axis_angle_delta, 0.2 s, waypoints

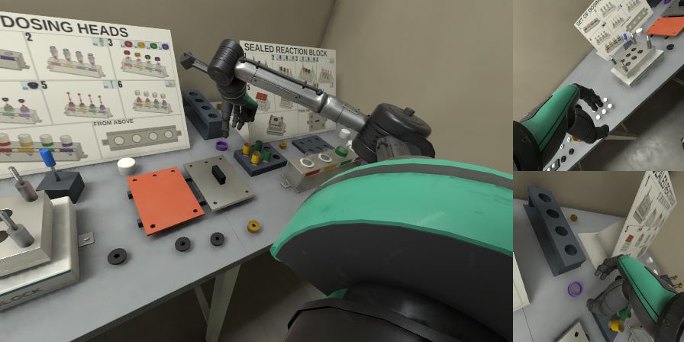R 485 -517 73, 0 1 -100, 22 -97 -1, 49, tips 15 15 124, 23 79 125, 6 79 125, -10 40 66, -21 39 59. L 413 261 223, 0 0 -100, -83 56 0, 37, tips 15 -21 124, 23 -73 126, 6 -73 125, -10 -40 66, -22 -39 60. Base. Head -55 32. Camera 155 -73 390, 35 -69 -63, -80 -57 19

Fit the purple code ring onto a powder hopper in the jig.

right position: 1.8 0.9 -1.5; rotation: -0.05 -0.04 -1.00 7.5; gripper: 5.0; thumb: 0.0 0.0 0.0; index: 0.0 0.0 0.0; middle: 0.0 0.0 0.0; ring: 0.0 0.0 0.0; little: 0.0 0.0 0.0
left position: 0.0 0.0 0.0; rotation: -0.85 0.47 -0.24 0.1; gripper: 3.8; thumb: 0.0 0.0 0.0; index: 0.0 0.0 0.0; middle: 0.0 0.0 0.0; ring: 0.0 0.0 0.0; little: 0.1 0.0 -0.1
base: 0.0 0.0 0.0
